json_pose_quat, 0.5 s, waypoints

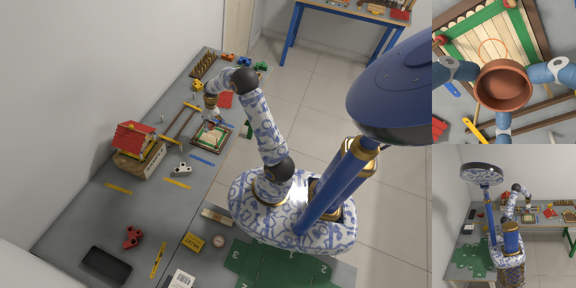R 387 -332 116, 1 2 -100, 94 33 2, 50, tips 0 -34 136, 28 16 133, -28 16 133. Base. Camera 212 563 1183, 9 -59 -80, -98 -19 3
{"arm": {"position": [0.387, -0.332, 0.116], "rotation": [0.001, -0.578, -0.816, -0.010], "gripper": 0.050, "thumb": [0.000, -0.034, 0.136], "index": [0.028, 0.016, 0.133], "middle": [-0.028, 0.016, 0.133]}, "base": [0.000, 0.000, 0.000]}

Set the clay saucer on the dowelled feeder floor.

{"arm": {"position": [0.382, -0.351, 0.069], "rotation": [-0.001, -0.603, -0.798, -0.008], "gripper": 0.035, "thumb": [0.000, -0.030, 0.135], "index": [0.022, 0.014, 0.130], "middle": [-0.023, 0.013, 0.131]}}
